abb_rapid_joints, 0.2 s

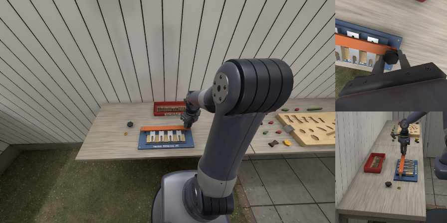R joints 0 24 105 0 51 -31, 424 4 87, -1 0 -100, 53 -85 0, 38. Torso joints 499. Base. Camera 20 150 673, 66 -2 -75, -4 -100 0
MoveAbsJ [-0.5,24.5,105.0,0.2,50.8,-31.4], vmax, fine, tool0;
g_MoveTo 38.1;
Set_torso [499.2];
Set_base [0.0,0.0,0.0];

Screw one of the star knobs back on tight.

MoveAbsJ [-0.9,24.2,105.5,-0.5,50.1,-0.6], vmax, fine, tool0;
g_MoveTo 0.0;
Set_base [-0.1,0.0,0.0];
